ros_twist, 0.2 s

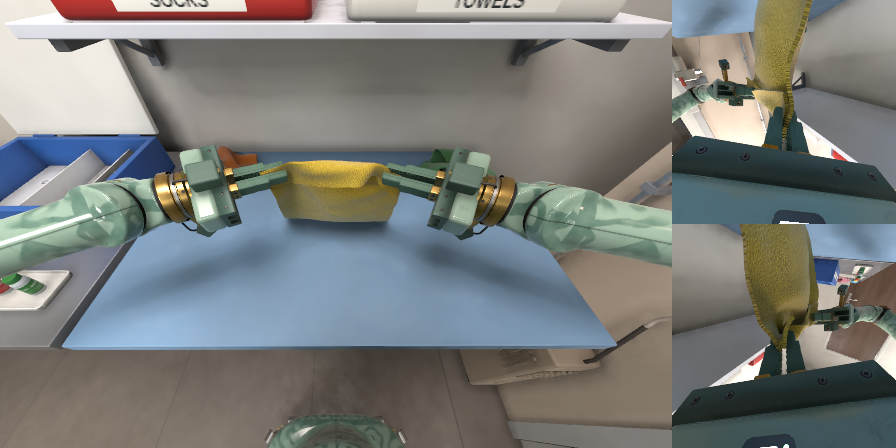R 490 -87 1010, 45 89 -4, -83 40 -38, 8. L 492 91 1012, 43 -90 -4, 84 38 38, 6. Base. Head 0 50. Camera 206 0 1229, 64 0 -77, 0 -100 0

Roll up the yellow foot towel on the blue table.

right_twist: {linear: {x: -0.006, y: -0.001, z: 0.027}, angular: {x: -0.08, y: -0.36, z: -0.10}}
right_gripper: {position: 0.006}
left_twist: {linear: {x: -0.018, y: -0.004, z: 0.028}, angular: {x: 0.05, y: -0.36, z: 0.16}}
left_gripper: {position: 0.005}
cmd_vel: {linear: {x: 0.000, y: 0.000}, angular: {z: 0.00}}
head: {pan: 0.00, tilt: 0.00}
